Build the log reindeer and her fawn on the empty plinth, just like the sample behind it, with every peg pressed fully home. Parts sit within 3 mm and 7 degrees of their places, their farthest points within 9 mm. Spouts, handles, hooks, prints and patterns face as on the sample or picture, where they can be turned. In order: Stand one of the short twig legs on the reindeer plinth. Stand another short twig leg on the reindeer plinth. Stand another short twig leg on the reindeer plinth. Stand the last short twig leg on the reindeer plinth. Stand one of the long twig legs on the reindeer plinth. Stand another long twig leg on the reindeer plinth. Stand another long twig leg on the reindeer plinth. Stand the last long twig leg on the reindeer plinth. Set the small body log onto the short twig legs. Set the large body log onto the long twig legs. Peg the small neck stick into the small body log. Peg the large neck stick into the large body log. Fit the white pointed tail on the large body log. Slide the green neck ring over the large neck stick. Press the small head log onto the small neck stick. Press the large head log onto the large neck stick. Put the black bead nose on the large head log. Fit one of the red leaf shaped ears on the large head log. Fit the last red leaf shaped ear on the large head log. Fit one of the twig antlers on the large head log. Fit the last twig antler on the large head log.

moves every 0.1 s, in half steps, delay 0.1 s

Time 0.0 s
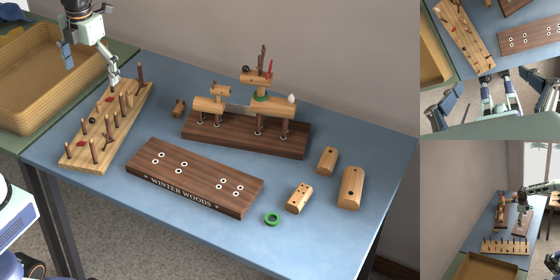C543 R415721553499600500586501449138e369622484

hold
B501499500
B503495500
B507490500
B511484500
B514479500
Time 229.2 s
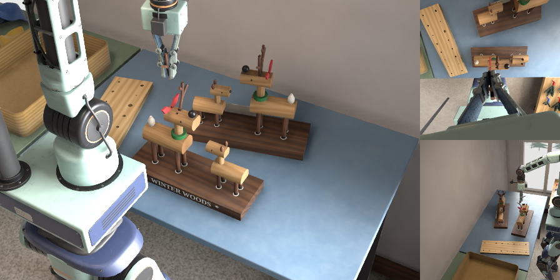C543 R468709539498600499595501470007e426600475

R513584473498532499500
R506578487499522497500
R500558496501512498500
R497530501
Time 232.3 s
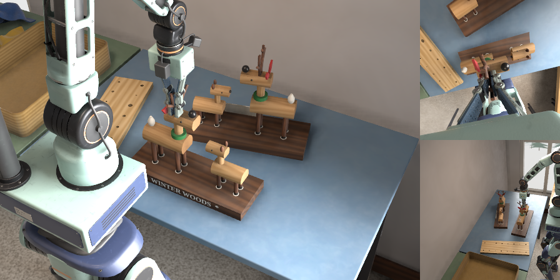C543 R470734533500600498587500450007e434601486

hold
hold
hold
R500476500
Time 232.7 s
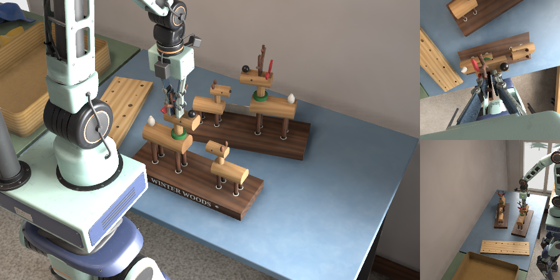C543 R470734533500600499587500450012e434601486

R500458500
R500468500
hold
hold
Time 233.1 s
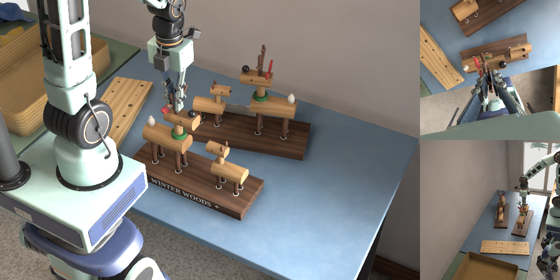C543 R470728533500600499587500450012e431600481

R502500501
hold
hold
hold
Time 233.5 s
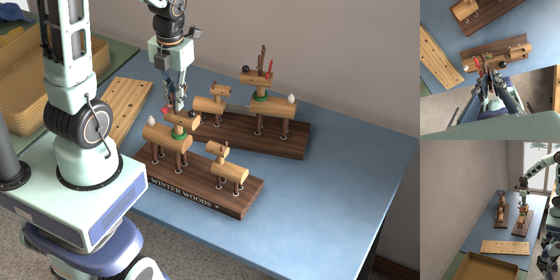C543 R470728533500600499587500450012e431600482

hold
R500496500500500500510
R500462500e493498470
R500424500
R498396503500500500500
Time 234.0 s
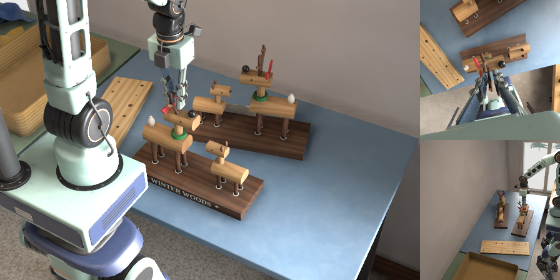C543 R470725533500600498587499450022e430600481

R493392507500500500538
R482426529
R469454559
R456470579
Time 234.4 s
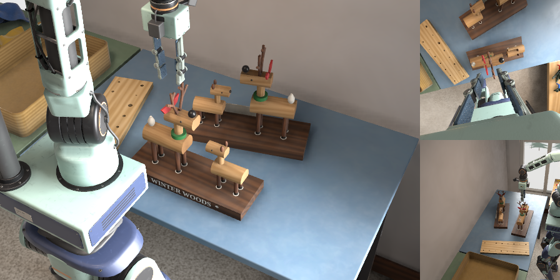C543 R468706538500600499587500450046e429600468

R451480587
R450492589
R449502591
R450512589
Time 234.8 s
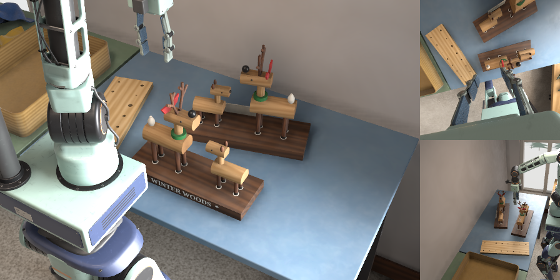C543 R457702556500600498587499450060e429600480

R453520581
R466528561
R480534539502500501500
R492522516
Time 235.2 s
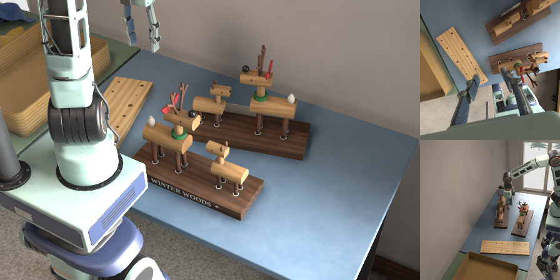C543 R448707572500600497587499450060e427602495

R497508505
hold
R501500498
hold
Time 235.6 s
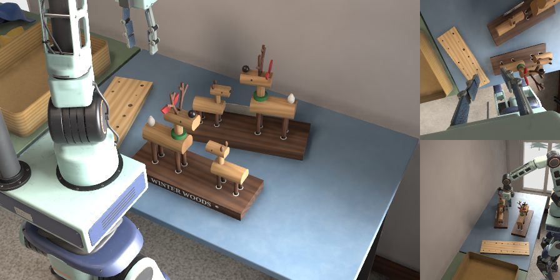C543 R447709573500600498587499450060e427603498

hold
hold
hold
hold
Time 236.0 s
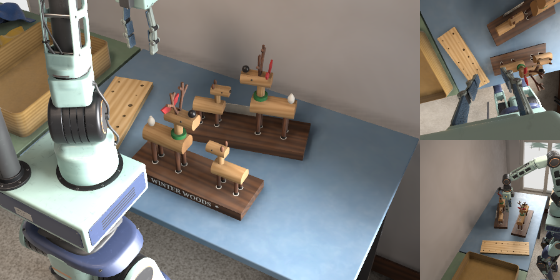C543 R447709573500600498587499450060e427603498

hold
hold
hold
hold
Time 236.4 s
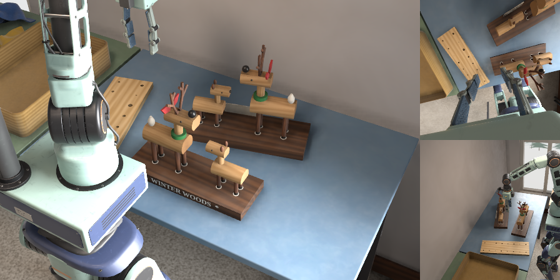C543 R447709573500600498587499450060e427603498

done
